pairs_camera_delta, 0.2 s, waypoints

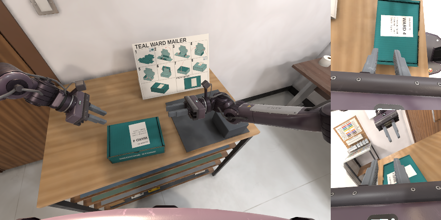R 19 4 601, -98 17 -13, -20 -52 83, 30. L -241 28 597, 55 38 74, 21 79 -57, 30. Base. Head 0 53. Camera 690, 0 -60 -80

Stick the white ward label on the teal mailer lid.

done
